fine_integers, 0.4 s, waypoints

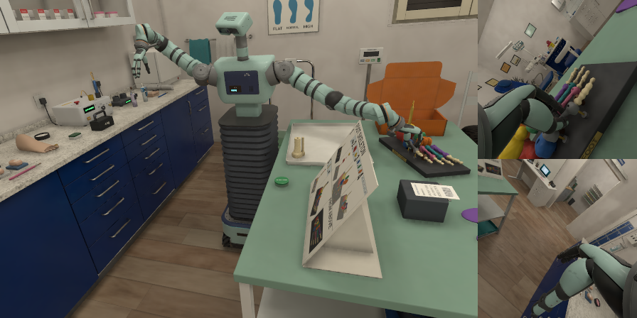R 392 -400 396, 0 0 -100, 100 0 0, 81, tips 13 -10 103, 18 89 104, 3 90 105. L 395 801 68, -15 24 -96, 11 -96 -26, 5, tips 13 -29 105, 18 -47 106, 3 -48 106. Base. Camera 1639 436 600, -86 -27 -44, -27 96 -8
39186,-40043,39640,-22206,-22196,-34,8060,1260,-1036,10329,1783,8899,10428,339,8962,10528,39501,80103,6830,-28787,-1889,1922,529,1340,-2949,10467,1805,-4710,10579,348,-4766,10567,0,0,0

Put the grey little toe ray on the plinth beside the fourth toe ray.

39128,-40014,39663,-22208,-22204,2,8060,1258,-1031,10331,1785,8896,10429,337,8961,10529,39417,80165,5887,-28981,-2014,2009,0,1460,-4054,10139,1674,-3959,10297,354,-4513,10401,44,-13,4
